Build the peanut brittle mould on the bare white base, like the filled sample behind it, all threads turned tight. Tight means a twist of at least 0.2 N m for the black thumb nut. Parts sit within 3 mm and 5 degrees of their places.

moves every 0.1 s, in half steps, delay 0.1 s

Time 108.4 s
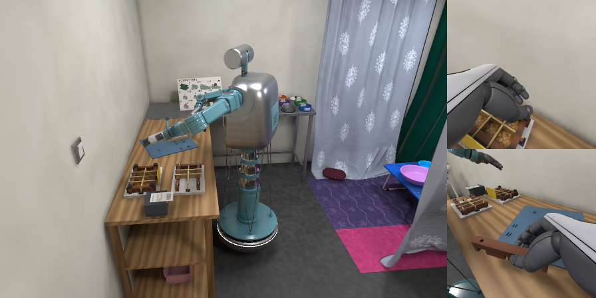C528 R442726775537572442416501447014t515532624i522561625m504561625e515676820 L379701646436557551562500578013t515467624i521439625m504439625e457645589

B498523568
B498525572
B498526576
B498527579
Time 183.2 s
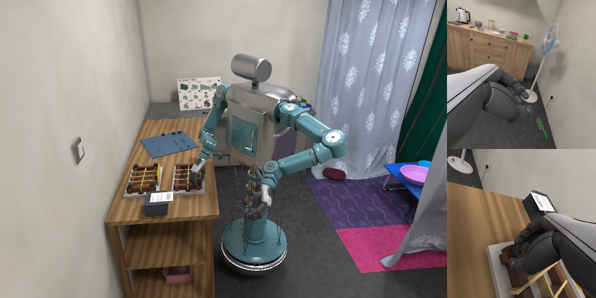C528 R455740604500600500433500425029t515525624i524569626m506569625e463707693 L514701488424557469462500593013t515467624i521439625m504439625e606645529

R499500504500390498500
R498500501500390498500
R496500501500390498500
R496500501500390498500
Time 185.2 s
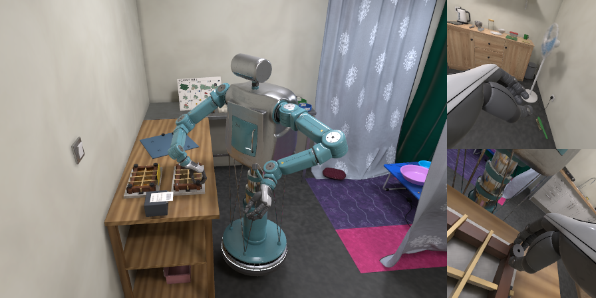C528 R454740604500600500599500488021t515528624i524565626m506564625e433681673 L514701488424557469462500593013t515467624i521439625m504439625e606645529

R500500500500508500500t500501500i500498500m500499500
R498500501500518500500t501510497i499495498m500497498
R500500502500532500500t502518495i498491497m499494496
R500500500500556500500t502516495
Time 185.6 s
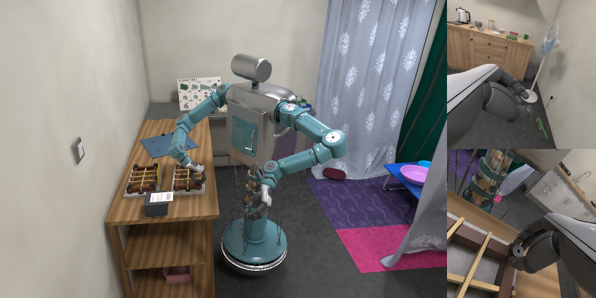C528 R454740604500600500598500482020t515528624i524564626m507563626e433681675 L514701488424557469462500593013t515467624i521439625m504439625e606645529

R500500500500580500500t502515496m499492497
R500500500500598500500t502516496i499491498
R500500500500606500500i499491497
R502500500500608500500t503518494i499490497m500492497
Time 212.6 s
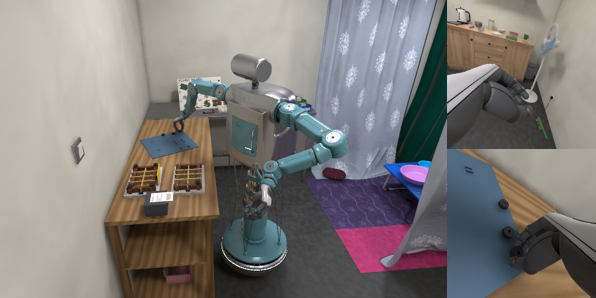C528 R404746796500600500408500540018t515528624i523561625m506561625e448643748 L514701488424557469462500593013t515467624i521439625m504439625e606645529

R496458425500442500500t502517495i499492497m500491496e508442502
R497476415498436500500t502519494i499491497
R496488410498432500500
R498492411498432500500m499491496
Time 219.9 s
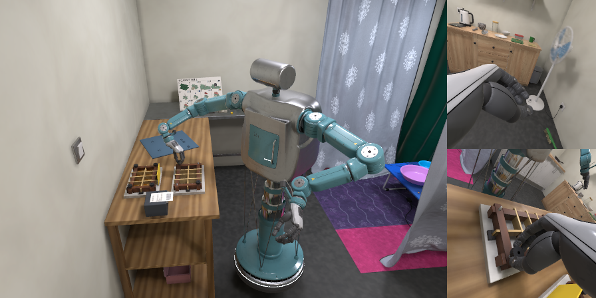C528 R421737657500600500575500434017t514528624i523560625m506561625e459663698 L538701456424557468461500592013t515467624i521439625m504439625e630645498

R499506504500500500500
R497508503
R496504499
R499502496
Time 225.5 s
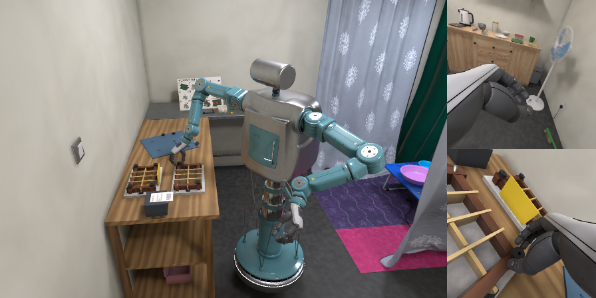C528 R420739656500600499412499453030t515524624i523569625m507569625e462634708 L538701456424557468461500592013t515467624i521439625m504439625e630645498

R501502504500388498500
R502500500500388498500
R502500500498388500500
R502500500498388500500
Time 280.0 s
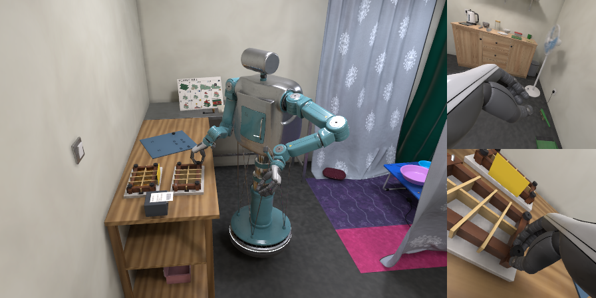C528 R451740659499600499401500510019t514528624i525563626m506563626e496713724 L531701526424557469462500592013t515467624i521439625m504439625e623645568

Rt501498500i500503500m500503500
Rt501496500i500505500m500505500
Rt500497500i499504500m500506499
Rm500503499
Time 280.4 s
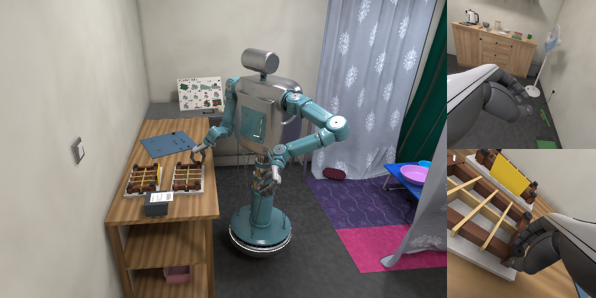C528 R451740658500600500400500510025t515526624i525566626m506567626e496713723 L531701526424557469462500592013t515467624i521439625m504439625e623645568

Rm500501500
hold
R500500500500498500500
R500500500500488500500m500499500
R500500500500474500500
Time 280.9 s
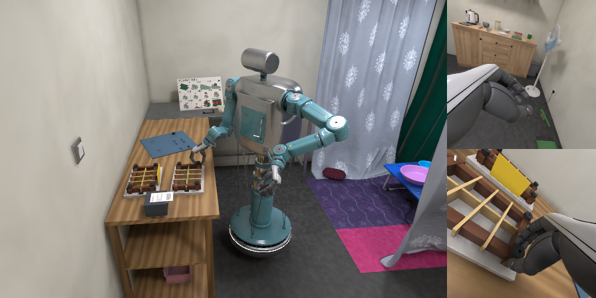C528 R451740658500600500400500508030t515524624i524569626m506570625e496713724 L531701526424557469462500592013t515467624i521439625m504439625e623645568

R500500502500452500500e468494552
R500500502500424500500
R498500501500404500500
R498500501500394500500
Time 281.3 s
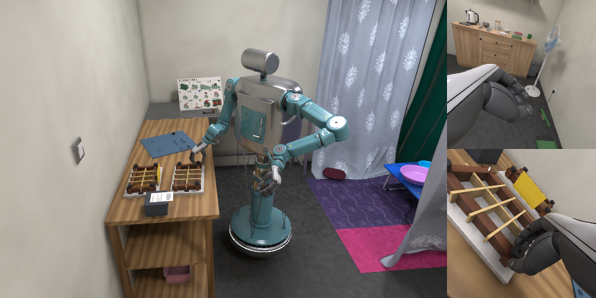C528 R451740658500600500406500467030t515524624i524569626m506569625e490712734 L531701526424557469462500592013t515467624i521439625m504439625e623645568

R500500500500390500500
R500498500499390498500
R498498500499390498500
R498498501499390498500
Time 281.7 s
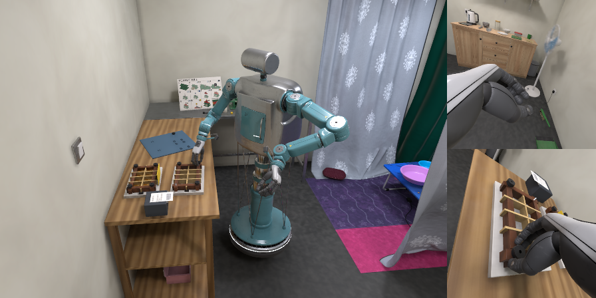C528 R452740658499600501447501415030t515524624i524569626m506569625e473701750 L531701526424557469462500592013t515467624i521439625m504439625e623645568

R496500501499390498500
R494498500499390498500
R496498499499390498500
R499498498499390498500
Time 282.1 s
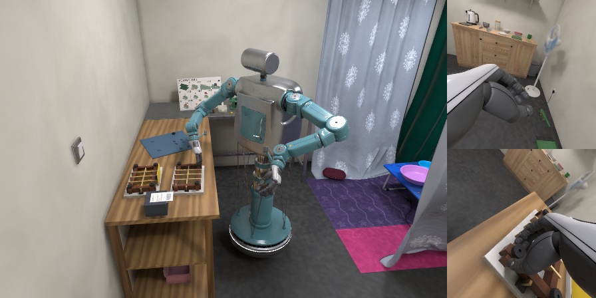C528 R451740659500600501532501405030t515524624i524569626m506569625e457687751 L531701526424557469462500592013t515467624i521439625m504439625e623645568

R499498496500390500500
R499498496500388500500
R499498498500398500500
R500498498500416498500
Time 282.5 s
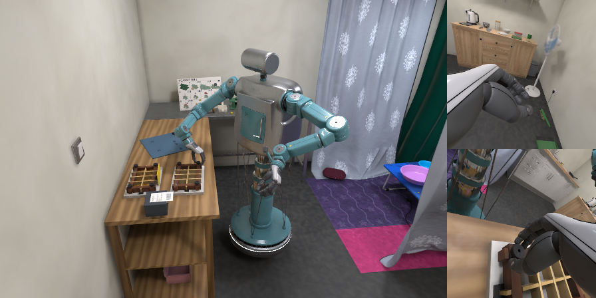C528 R451740658500600500589500455030t515524624i524569626m506569625e450684735 L531701526424557469462500592013t515467624i521439625m504439625e623645568

R500500500500444500500
R500500500500474500500
hold
hold
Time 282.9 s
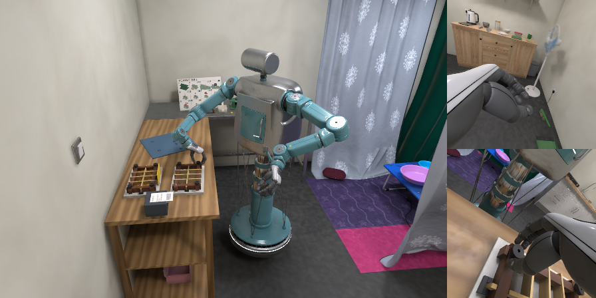C528 R451740658500600500599500487030t515524624i524569626m506569625e448683723 L531701526424557469462500592013t515467624i521439625m504439625e623645568

hold
hold
hold
R500500498
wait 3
Rt500505500i500494500m500495500
hold
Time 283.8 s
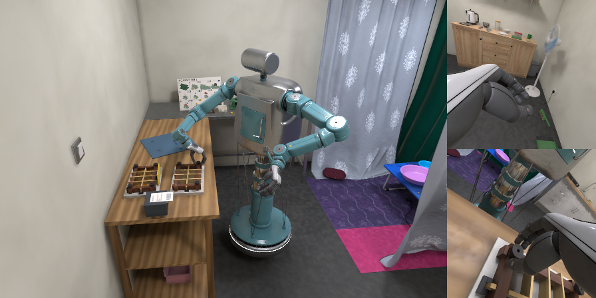C528 R451740658500600500599500487030t515524624i524569626m506569625e449683723 L531701526424557469462500592013t515467624i521439625m504439625e623645568

Ri500494500m500495500
R500500502500502500500t500504500i500499500m500495500
R500500502500504500500t500499500m500495500
R500500502500508500500m500497500
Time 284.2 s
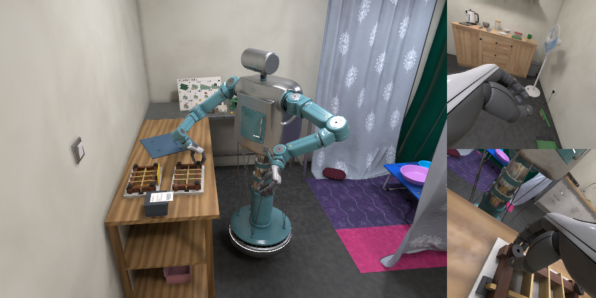C528 R451740658500600500599500486021t515528624i524565626m506564625e449683723 L531701526424557469462500592013t515467624i521439625m504439625e623645568

R500500500500518500500t501508498i499493498m500497498
R498500501500532500500t502517495i499490497m500494496
R498500501500556500500t502519495i499489497m500492496
R500500502500580500500t502516495
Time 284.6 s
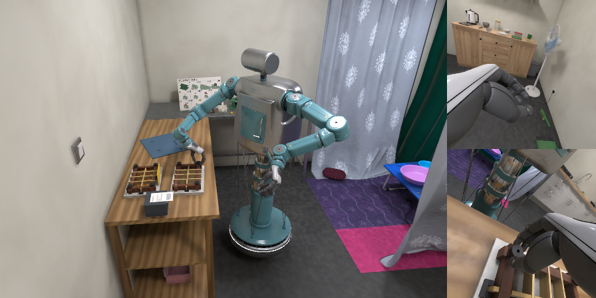C528 R451740658500600500596500473019t514529624i524563626m506562625e449684727 L531701526424557469462500592013t515467624i521439625m504439625e623645568

R501500502500598500500t503517495i498489497
R501500502500606500500t504519494i497488496m499491496
R501500502500610500500t505520493m499490496
R502500500500608500500
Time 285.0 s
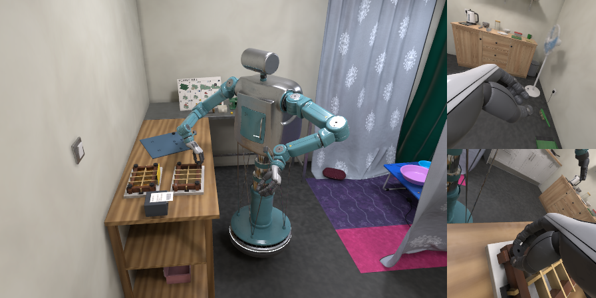C528 R451740658500600501561501421017t513530624i524563626m506562625e452685743 L531701526424557469462500592013t515467624i521439625m504439625e623645568

R502500500500608500500t506520493m500491496
R504500499498606500500e557542529
R504500499498608501500
R504500499500612502500
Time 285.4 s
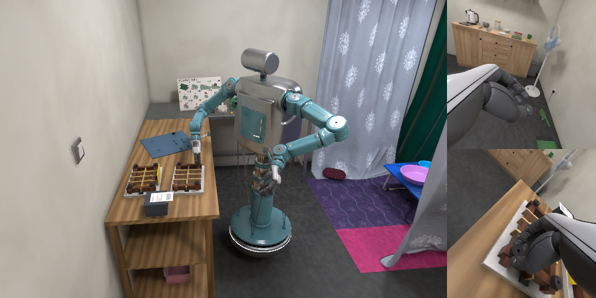C528 R451740659500600501490501401017t513530624i524563626m506561625e460689754 L531701526424557469462500592013t515467624i521439625m504439625e623645568

R505500497500614502500
R505500497500614500500
R503500497500614500500
R503500497500612500500
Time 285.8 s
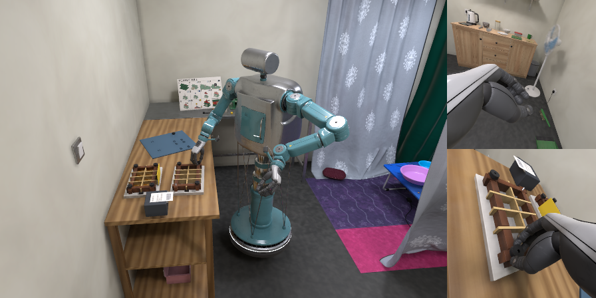C528 R451740659500600500429500430017t513530624i524563625m506561624e478705746 L531701526424557469462500592013t515467624i521439625m504439625e623645568

R503498497500598502500
R503498495500578502500e541518418
R503500495502548500500
R503498495502520500500
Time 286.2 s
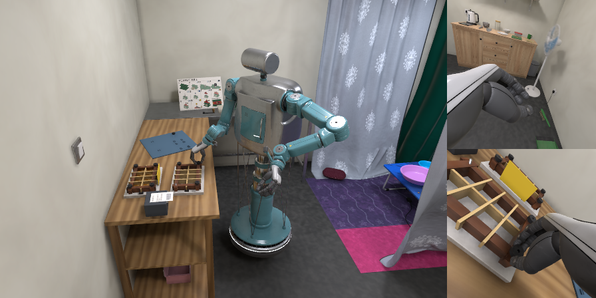C528 R451740659500600500400500501017t513530624i524563625m506561624e492712728 L531701526424557469462500592013t515467624i521439625m504439625e623645568

Rt507521493i498488496m500492497
hold
hold
R500500500500500500500
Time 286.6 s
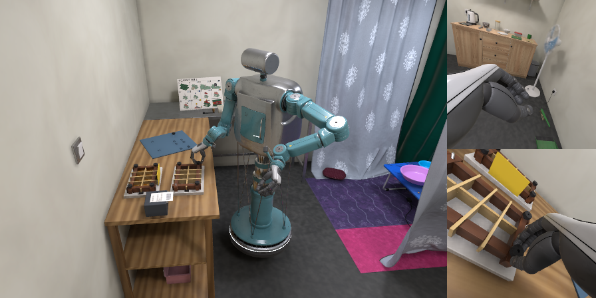C528 R451740659500600501400500510017t513530624i524563625m506561625e492713725 L531701526424557469462500592013t515467624i521439625m504439625e623645568

hold
R500500498
hold
R500500500
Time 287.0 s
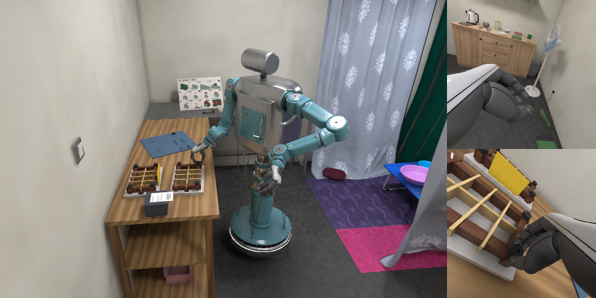C528 R451740659500600501401499510017t515530624i524563625m506561625e492713725 L531701526424557469462500592013t515467624i521439625m504439625e623645568

hold
hold
hold
R501500496t503517495i498490497m499495498
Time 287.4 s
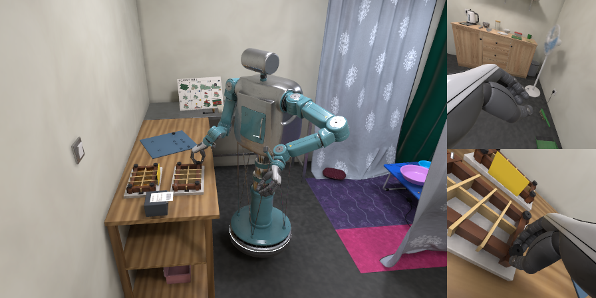C528 R451740659500600500400500510017t516530624i524563625m506561625e492713725 L531701526424557469462500592013t515467624i521439625m504439625e623645568

R502500492t501507498i499496499m500498499
R502500492498496500500t500499500i500501500m500501500
R501500494498492500500i500501500
R503500495500480500500t501498500i500502500m500501500
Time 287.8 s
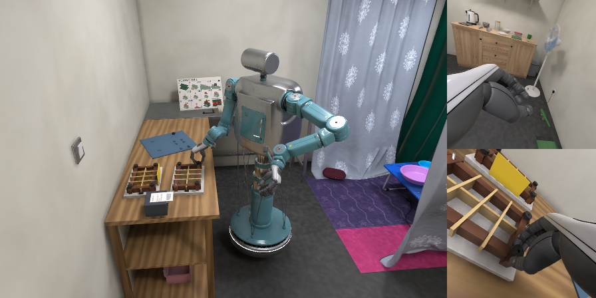C528 R451740659500600500400500509020t514528624i524564626m506563625e492713725 L531701526424557469462500592013t515467624i521439625m504439625e623645568

R503500497500464500500t501498500i500502500m500502500
R500500498500438498500t501496500i500505500m500504500
R500500500500412498500m501505499e443474587
R500500502500396500500t500498500m501505499
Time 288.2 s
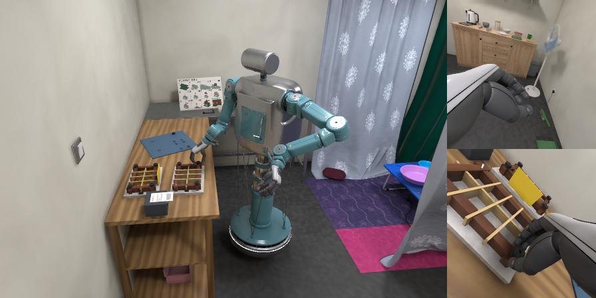C528 R451740658500600501403500476027t515525624i524568626m506566625e489711732 L531701526424557469462500592013t515467624i521439625m504439625e623645568

R500500502500392500500i500501500m500503500
R500500502499390498500m500501501
R500498500499390498500
R498498501499390498500m500499500
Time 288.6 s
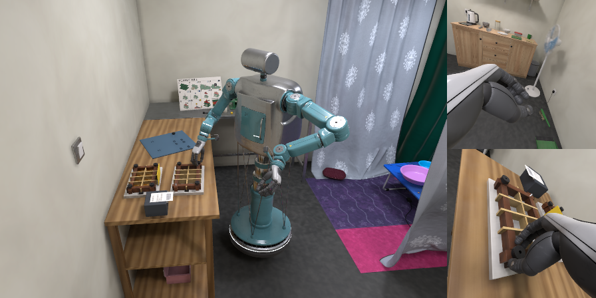C528 R452740658500600501440501420031t515524624i524570626m507570625e473701749 L531701526424557469462500592013t515467624i521439625m504439625e623645568

R496500501499390498500
R496500501499392498500
R496498501500392500500
R496498499500390500500
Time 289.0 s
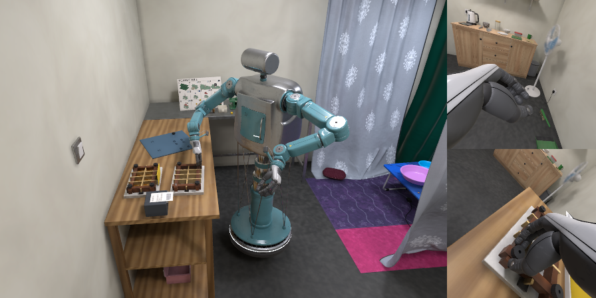C528 R451740658500600501522501402031t515524624i524570626m507569625e457686752 L531701526424557469462500592013t515467624i521439625m504439625e623645568

R499498498500388498500
R499500498499388498500
R499498498499392498500
R500498498500408500500
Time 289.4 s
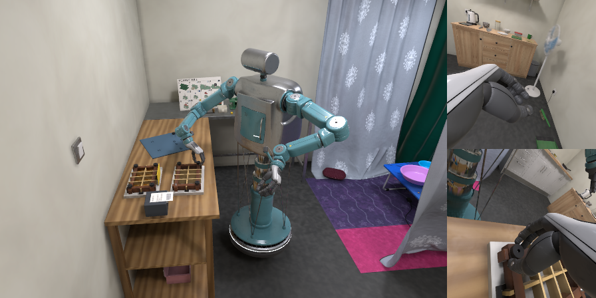C528 R451740658500600500585500447030t515524624i524570626m507569625e450683737 L531701526424557469462500592013t515467624i521439625m504439625e623645568

R500500498502428500500
R500500500502458500500
hold
R500500502
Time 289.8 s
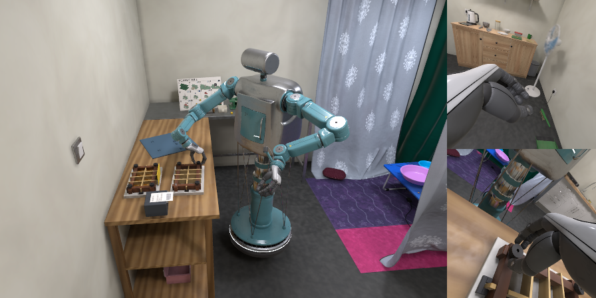C528 R451740658500600500599500487030t515524624i524570626m507569625e448682723 L531701526424557469462500592013t515467624i521439625m504439625e623645568

hold
hold
Rt500504500i500493499m500495500
hold
R501500502500502500500m500495500
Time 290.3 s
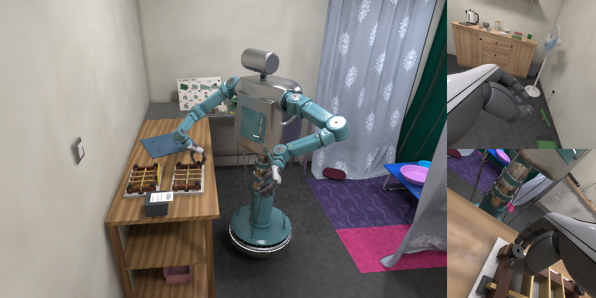C528 R451740658500600500599500487029t515525624i524569626m507569625e448682723 L531701526424557469462500592013t515467624i521439625m504439625e623645568

Rt500503500i500501500m500495500
R500500500500504500500t500498500i500501500m500495500
R498500500500508500500t500499500i500500501m499500500
R500500500500518500500t501508498i499495499m500497498
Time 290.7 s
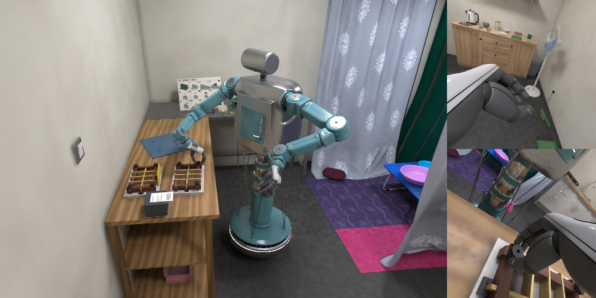C528 R451740658500600500599500485023t515526624i524565625m507563626e448682724 L531701526424557469462500592013t515467624i521439625m504439625e623645568

R498500501500532500500t501515496i499492498m499494497
R500502502500556500500t501509498i499495498m500496498
R500500500500580500500t501509498i499495498m500495498
R500500500500598502500t502511497i499494498
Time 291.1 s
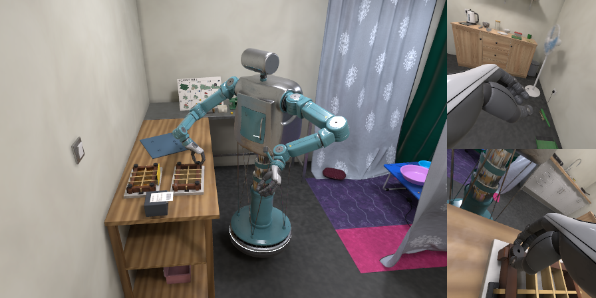C528 R451740658500600501590500456019t514529623i524563625m506563625e449683730 L531701526424557469462500592013t515467624i521439625m504439625e623645568

R500500502500608500500t502514496i499493498m500493497
R501500502498610500500t503516495i499492498
R502500500498608500500t503519494i499491497m499491496e537514567
R504500501498608500500e554538547
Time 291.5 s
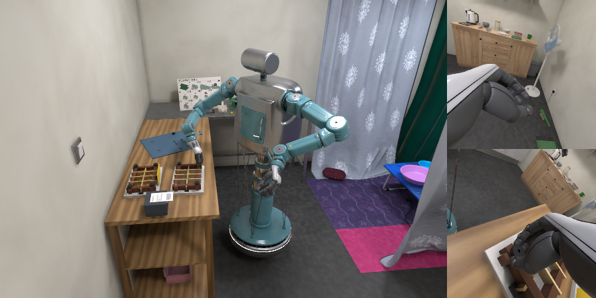C528 R451740659500600501535501406018t514530623i524563625m506563625e453684748 L531701526424557469462500592013t515467624i521439625m504439625e623645568

R504500499500610500500t503519494i498490497m499490496
R502500499500612500500t504519494e581570500
R502500499500612500500
R502500499500614500500
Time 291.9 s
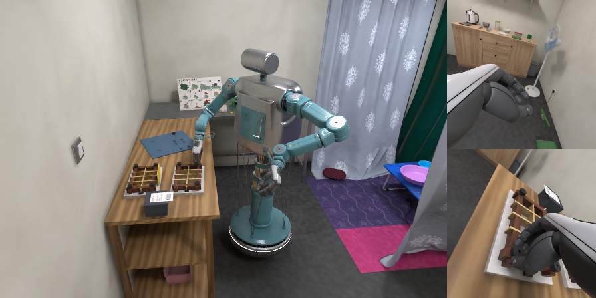C528 R451740659500600500460500408017t514530623i523562625m506562624e465694753 L531701526424557469462500592013t515467624i521439625m504439625e623645568

R502502499500614500500
R502500499502614500500
R502500499502612500500
R503500497502596500500e555528403
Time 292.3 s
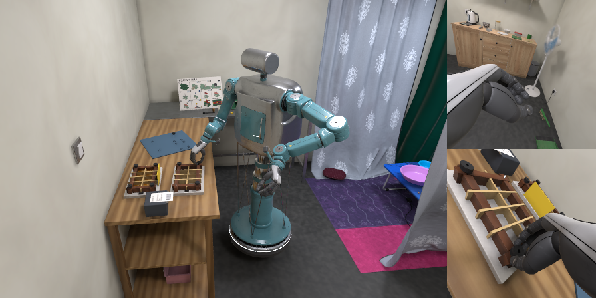C528 R451740659501600499410500456017t514530624i523563625m505562624e485709740 L531701526424557469462500592013t515467624i521439625m504439625e623645568

R503500497502574500500e526512422
R503500497502544500500
hold
hold
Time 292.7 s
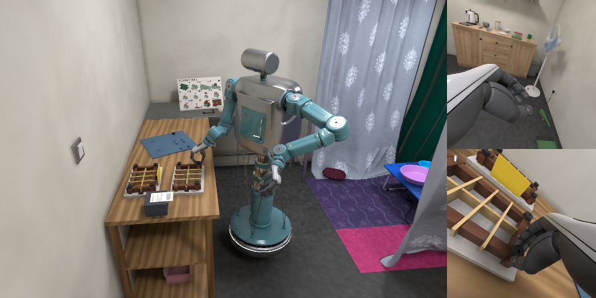C528 R451740658500600499400500509017t514530624i523563625m505562624e492713726 L531701526424557469462500592013t515467624i521439625m504439625e623645568

Rt504516495i499492497m500492497
R502500499t501506499i500497499m500497499
R502500499502498499500t500499500i500501500m500501500
R502500499502494499500t500499500i500501500m500501500
R502500499500480500500t500498500i500502500m500502500
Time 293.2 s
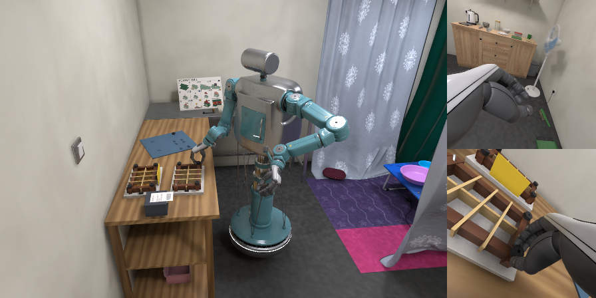C528 R451740658500600500400500509019t514529624i524563625m505563625e492713725 L531701526424557469462500592013t515467624i521439625m504439625e623645568

R502500499500464500500t500498500i500502500m500502500
R500502500500436500500t500497500i500503500m500503500e461484565
R500502500500412500500m500502499
R500500502500398500500m500502499
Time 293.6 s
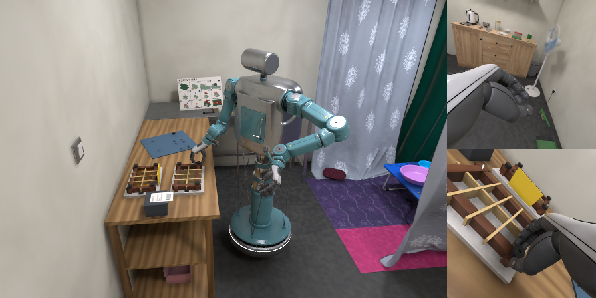C528 R451740658500600500403500475025t514526624i524567625m505567625e488711732 L531701526424557469462500592013t515467624i521439625m504439625e623645568

R500500502500392498500t501499500i500501500m500502500
R500500502500390498500i500501500
R498500501500390498500t501499501i500501500m501501501
R498500501499390498500
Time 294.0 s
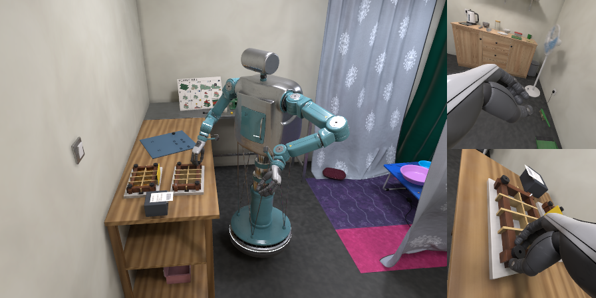C528 R452740658500600501447501415028t514525624i524568625m505569625e473701750 L531701526424557469462500592013t515467624i521439625m504439625e623645568

R496498501499390498500i500501500
R496498501498392500500
R496498501498394500500
R496500499500394498500
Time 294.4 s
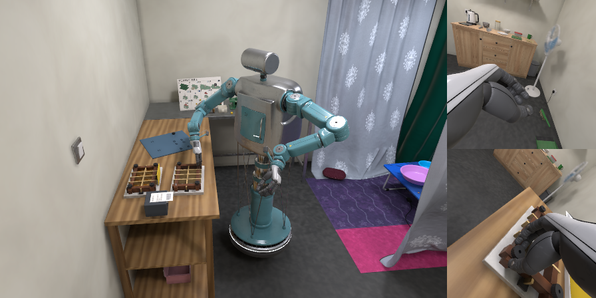C528 R451740659499600501513501401030t514524625i524569625m506569625e457686752 L531701526424557469462500592013t515467624i521439625m504439625e623645568

R499498498500392498500
R499498498499390498500
R499498498498390500500
R500500498500406500500
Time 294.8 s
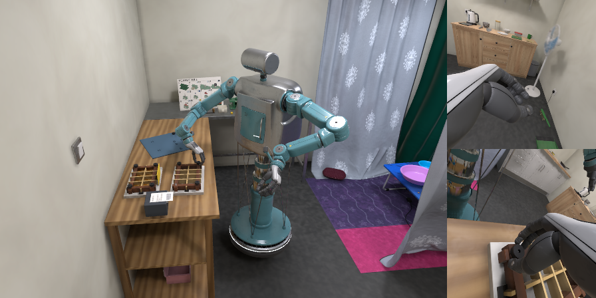C528 R451740658500600500583500445030t514524625i524569625m506569625e450683738 L531701526424557469462500592013t515467624i521439625m504439625e623645568

R500500498502426500500
R500500500502456500500
hold
hold
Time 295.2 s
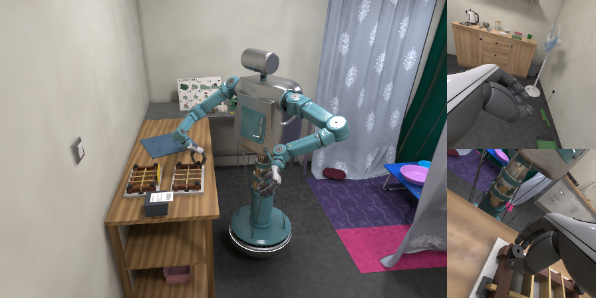C528 R451740658500600500599500487030t514524625i524569625m506569625e448682723 L531701526424557469462500592013t515467624i521439625m504439625e623645568

hold
R500500500500500500500
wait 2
Rt501506500i500496500m500495500
hold
Rt501506500i500496500m500495500
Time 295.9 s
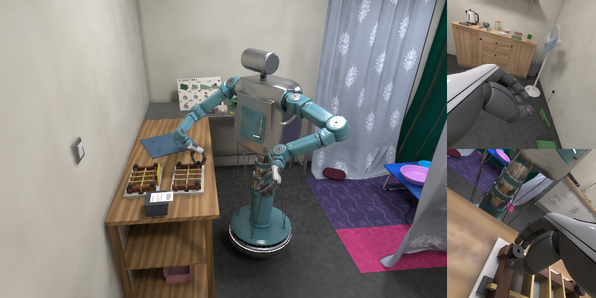C528 R451740658500600500599500487028t515525625i524569625m506568625e448682723 L531701526424557469462500592013t515467624i521439625m504439625e623645568

R500500500500502500500t500501500i500496500m500495500
R500500500500504500500i500496500m500495500
R500500500500508500500t500503499i500501500m500499499
R500500502500518500500t501512497i499498499m500497498
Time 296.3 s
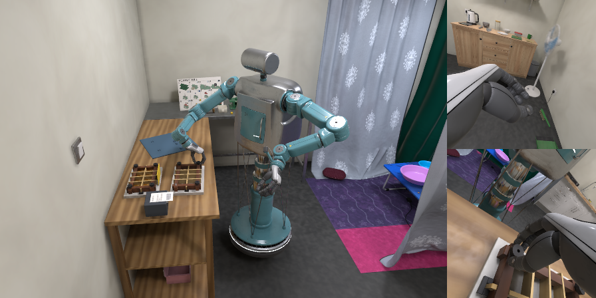C528 R451740658500600500599500486021t515528625i524564625m506563626e448682723 L531701526424557469462500592013t515467624i521439625m504439625e623645568

R500500502500532500500t502520494i499494498m500493496
R500500500500556500500t503521493i499491497m499491496
R502500500500580500500t502516495i499493498m499492497
R502500500500598500500t503517495i499493498m499491497
